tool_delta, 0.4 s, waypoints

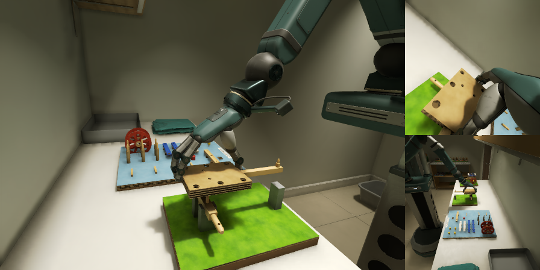R 23 200 373, -1 100 -6, -95 -2 -32, 96, tips 15 -22 117, 21 112 120, 5 111 122. Base. Camera 326, 1 30 95, 100 -5 0

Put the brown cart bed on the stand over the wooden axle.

R501501503500500500500t499502501i500494502m500495501 B500500500
